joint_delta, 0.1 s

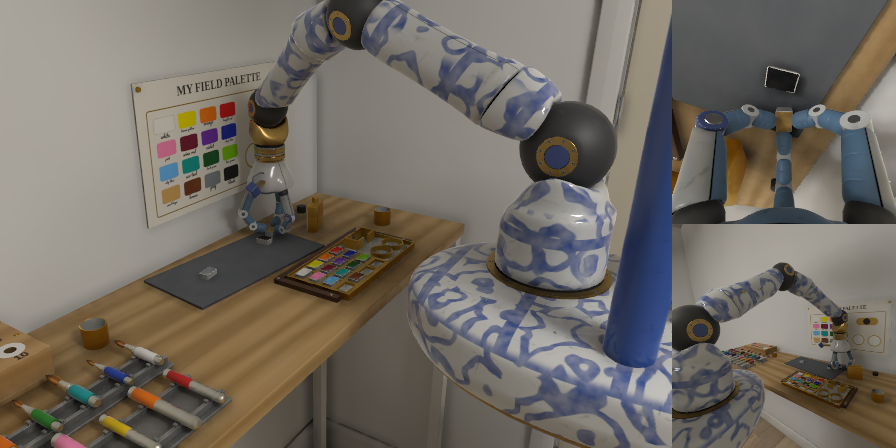R joints 0 59 -21 73 22 52 -13, 621 -120 12, 0 0 -100, 97 -22 0, 18, tips 0 -18 133, 16 9 134, -13 8 133. Torso joints 531. Base. Camera -77 761 474, 49 -79 -37, -85 -53 1

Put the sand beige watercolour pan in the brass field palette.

R500496499500499504501484t500503498i496497497m502499497 B500500500
